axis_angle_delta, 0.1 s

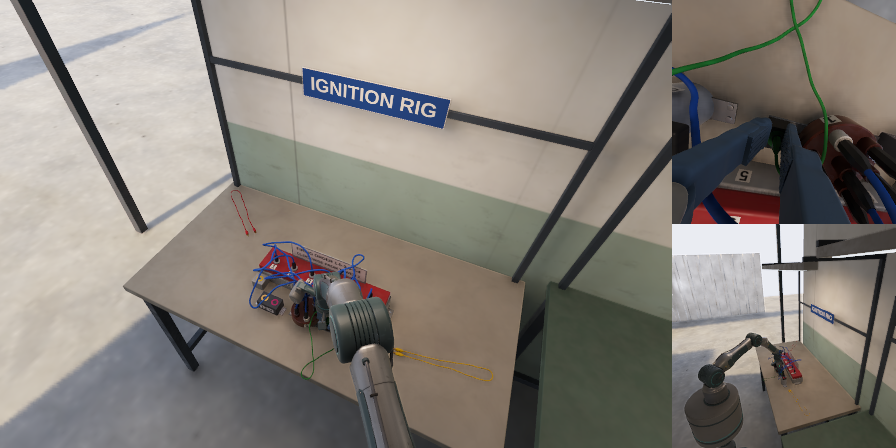R 700 225 54, 9 5 -99, 35 93 8, 17. Base. Camera 70 152 1179, 70 5 -71, 8 -100 2

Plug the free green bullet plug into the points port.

position: -0.1 0.0 0.3; rotation: -0.19 0.76 -0.62 0.5
base: 0.0 0.0 0.0
